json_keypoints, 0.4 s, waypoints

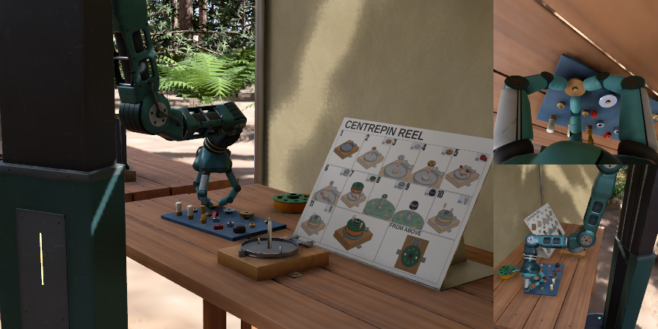R 425 -34 17, 0 0 -100, -42 -91 0, 29, tips 0 -23 136, 19 11 136, -19 11 136. Base. Camera -1225 -934 477, 88 43 -18, 44 -90 1
{"arm": {"points": [425.7, -34.4, 137.5, 435.6, -12.3, 17.5, 415.3, -56.3, 17.4], "thumb": [0.0, -23.3, 136.3], "index": [19.0, 11.0, 136.4], "middle": [-19.4, 11.2, 136.2]}, "base": [0.0, 0.0, 0.000]}

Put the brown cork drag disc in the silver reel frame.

{"arm": {"points": [416.2, -41.1, 163.7, 426.4, -26.5, 43.9, 411.3, -56.4, 43.6], "thumb": [0.0, -16.0, 132.3], "index": [8.2, 5.0, 129.4], "middle": [-8.3, 5.1, 129.2]}, "base": [0.0, 0.0, -0.001]}
